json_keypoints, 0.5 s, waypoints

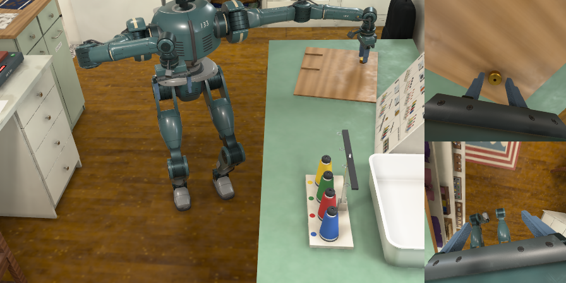R 392 -140 209, 0 0 -100, 0 -100 0, 110. L 158 807 36, -1 0 -100, -98 20 1, 46. Base. Camera 1874 -333 1168, -76 17 -63, 27 96 -7
{"right": {"points": [392.2, -139.9, 329.4, 392.1, -74.8, 209.5, 392.1, -204.8, 209.4]}, "left": {"points": [158.6, 807.2, 155.7, 125.5, 814.1, 35.9, 190.4, 800.7, 35.5]}, "base": [0.0, 0.0, 0.000]}

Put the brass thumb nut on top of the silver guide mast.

{"left": {"points": [159.2, 807.1, 143.4, 126.3, 814.1, 23.5, 191.1, 800.6, 23.3]}, "base": [0.1, 0.0, 0.000]}
